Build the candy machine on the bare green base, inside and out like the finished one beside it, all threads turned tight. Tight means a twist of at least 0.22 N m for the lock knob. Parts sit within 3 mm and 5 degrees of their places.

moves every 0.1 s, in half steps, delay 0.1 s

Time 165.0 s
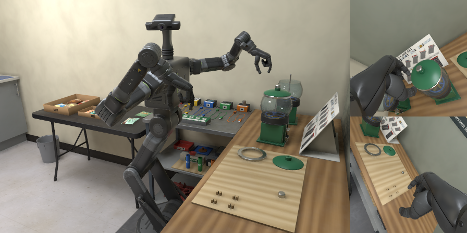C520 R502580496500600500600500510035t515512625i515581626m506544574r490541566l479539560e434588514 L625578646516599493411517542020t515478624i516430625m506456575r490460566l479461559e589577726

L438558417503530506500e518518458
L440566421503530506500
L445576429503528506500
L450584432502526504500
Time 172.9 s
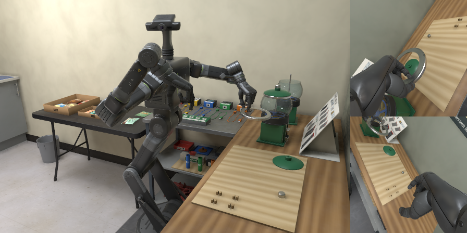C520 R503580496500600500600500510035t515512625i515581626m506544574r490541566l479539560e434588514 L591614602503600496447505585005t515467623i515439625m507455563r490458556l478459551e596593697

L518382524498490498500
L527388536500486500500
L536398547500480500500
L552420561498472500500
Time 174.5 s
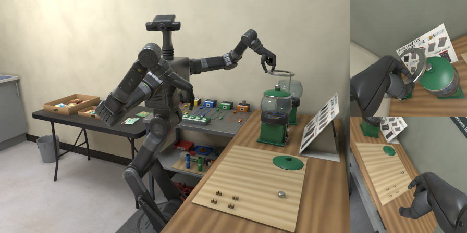C520 R503580496500600500600500510035t515512625i515581626m506544574r490541566l479539560e434588514 L636578654509600498402509517005t515467623i515439625m507455563r490458556l478459551e590574724

L575502591500460498500
L577502593502458498500
L577504591502458496500t505463481i509541475r500499499
L577508591502458496500
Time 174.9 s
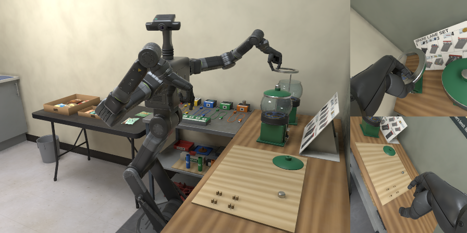C520 R503580496500600500600500510035t515512625i515581626m506544574r490541566l479539560e434588514 L651579672510600501401510490005t515467623i515439625m507455563r490458556l478459551e588574728

L575512590502460496500
L575520590502460496500
L572528586502462496500e507496487
L570544582502464498500
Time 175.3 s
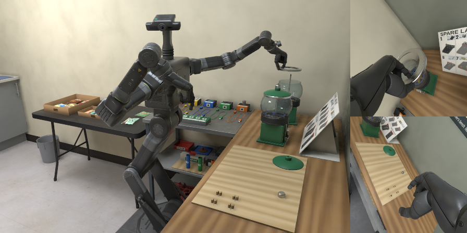C520 R503580496500600500600500510035t515512625i515581626m506544574r490541566l479539560e434588514 L667581690510599504408511463005t515467623i516439625m507455563r490457556l478459551e588574727

L563556573502466496500
L545566552502476498500
L525562528500488498500
L509550511500496498500
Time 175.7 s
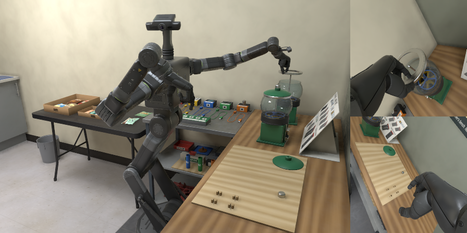C520 R503580496500600500600500510035t515512625i515581626m506544574r490541566l479539560e434588514 L679592704510599507418512444005t515467623i516439625m507455563r490457556l478459551e590576724

L502536504
L498522498
L498514498
hold
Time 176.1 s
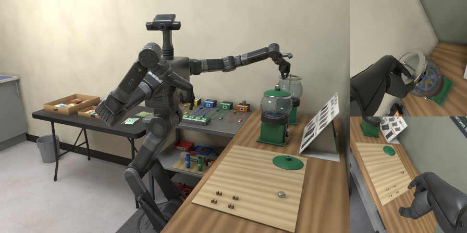C520 R503580496500600500600500510035t515512625i515581626m506544574r490541566l479539560e434588514 L680600706510599507419512442005t515467623i516439625m507455563r490457556l478459551e589579725

hold
hold
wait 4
L500506500504500498500
L500514500506500495500
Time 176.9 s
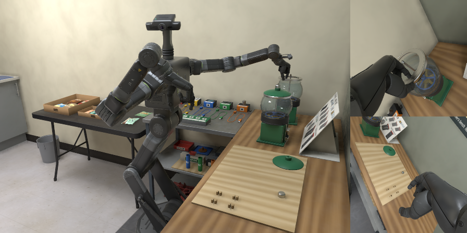C520 R503580496500600500600500510035t515512625i515581626m506544574r490541566l479539560e434588514 L680601706510599507419513442005t515467623i516439625m507455563r490457556l478459551e589580726

L500518500
L500514502502498498500
L500514502
L498514500
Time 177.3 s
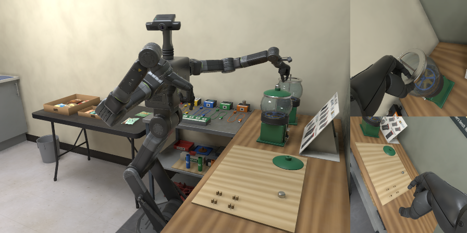C520 R503580496500600500600500510035t515512625i515581626m506544574r490541566l479539560e434588514 L680604706512599510420516442005t515467623i516439625m507455563r490457556l478459551e589581726

L498510500
L500506502
L500504502
hold
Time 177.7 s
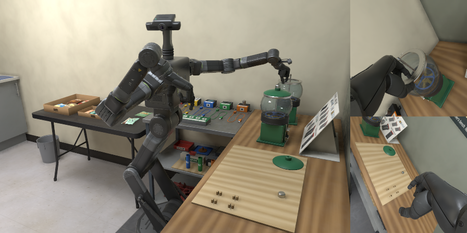C520 R503580496500600500600500510035t515512625i515581626m506544574r490541566l479539560e434588514 L680607706512599510420515442005t515467623i516439625m507455563r490457556l478459551e589582726

L498500500
hold
hold
L500500500t502480493i504523490
Lt500501500i500501500
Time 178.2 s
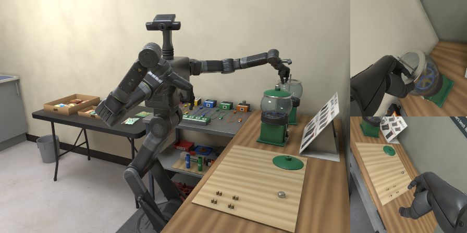C520 R503580496500600500600500510035t515512625i515581626m506544574r490541566l479539560e434588514 L680607706512599510420515442005t515467623i516439625m507455563r490457556l478459551e588583726

Li500499500
L500500502t500501500i499498500
Lt500501500
Lt501502500i500498500
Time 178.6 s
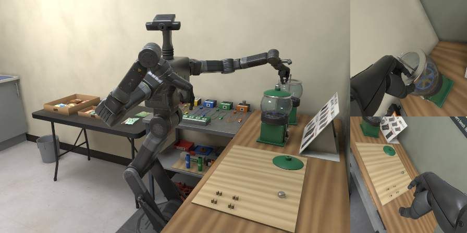C520 R503580496500600500600500510035t515512625i515581626m506544574r490541566l479539560e434588514 L680607705512599510420516442009t515470624i515436626m507455563r490457556l478459551e589583726

Lt500508500i500492499m500502503r500501504l500500502
Lt500509500i500491499m500502505l500501503
Lt500506501i500494500m500501507r500502507l501502506
Lt500502500m500500506l500501503
Lm500499506r500500504
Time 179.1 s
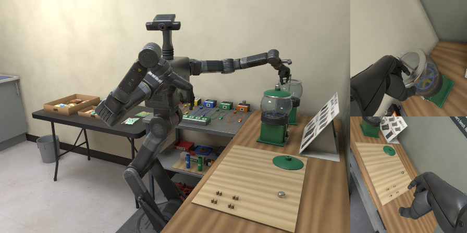C520 R503580496500600500600500510035t515512625i515581626m506544574r490541566l479539560e434588514 L680607706512599510420516442020t515478624i515428625m507457568r490459560l478460554e588583726

L500496502r500500502l500500502
L500494502r500500502
L500492500
L500486500r500500502l500500502
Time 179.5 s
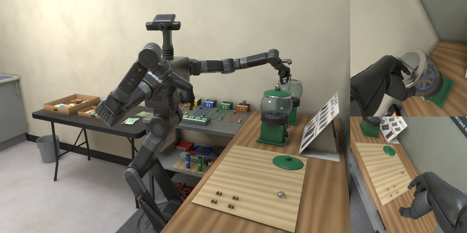C520 R503580496500600500600500510035t515512625i515581626m506544574r490541566l479539560e434588514 L680607706512599510420516442021t515477624i515428626m507456573r490459564l478460557e589583726

L500478500
L500464502
L498452502l501501501e502474498
L498436502
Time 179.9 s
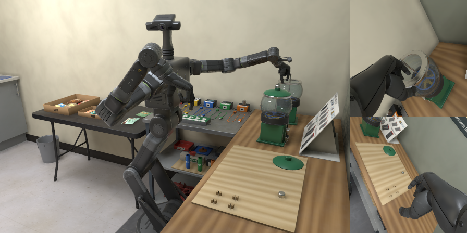C520 R503580496500600500600500510035t515512625i515581626m506544574r490541566l479539560e434588514 L680603705512599510420516442021t515478624i515428626m507456574r490459566l478460559e589581726

L500422500
L500424500
L500440500
L500464502
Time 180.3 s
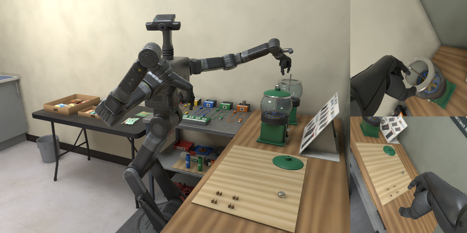C520 R503580496500600500600500510035t515512625i515581626m506544574r490541566l479539560e434588514 L680589705512599510420516442021t515478624i515428626m507456574r490459566l479461560e590575723

L500484500
L500496502
hold
hold
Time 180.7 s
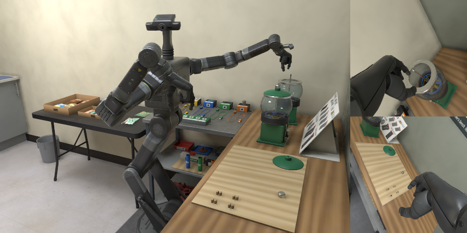C520 R503580496500600500600500510035t515512625i515581626m506544574r490541566l479539560e434588514 L680585705512599510420516442021t515478624i515428626m507456574r490459566l479461560e591572722

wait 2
Lt500504501i500495501m499500505
Lt500514502i502484502m499497522
Lt500526501i505474500m498477542
Lt500529498i506477498m499446544
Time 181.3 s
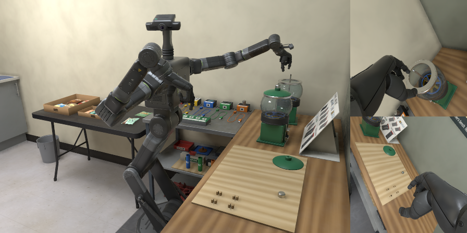C520 R503580496500600500600500510035t515512625i515581626m506544574r490541566l479539560e434588514 L680585705512599510420516442035t515486626i516417628m506456588r490459566l479461560e591572722

Lt500521497i506482497m499447528
Li504490498m502460509
Lm502482500
hold
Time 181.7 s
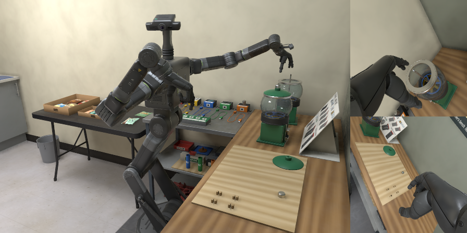C520 R503580496500600500600500510035t515512625i515581626m506544574r490541566l479539560e434588514 L680585705512599510420516442096t515511623i523395624m505398626r490459566l479461560e591572722

Lt500501500
hold
B500497498
B500488491
B500475482
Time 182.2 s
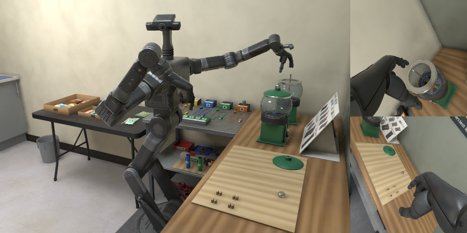C520 R502580496500600500600500510035t515512625i515581626m506544574r490541566l479539560e433588514 L680585705512599510420516442096t515512623i524394624m506394625r490459566l479461560e591572721

B500463473
B499454467
B499448462
B499444460
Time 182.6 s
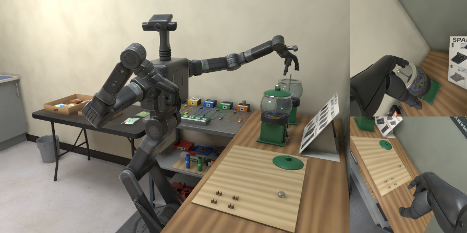C520 R487580483500600500600500503035t515512625i515581626m506544574r490541566l479539560e419588506 L679585678513599509416515448096t515512623i524394624m506394625r490459566l479461560e591572701

B499443458
B498448461
B499452464
B499460470
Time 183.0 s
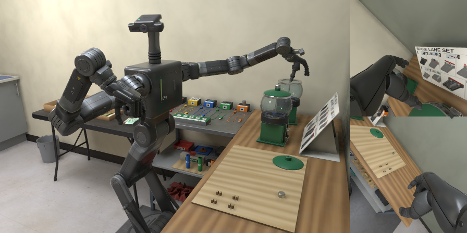C520 R457580462500600501600500490035t515512625i515581626m506544574r490541566l479539560e393588494 L672585633514599508410516459096t515512623i524394624m506394625r490459566l479461560e588572667

B500470478
B500482487
hold
hold
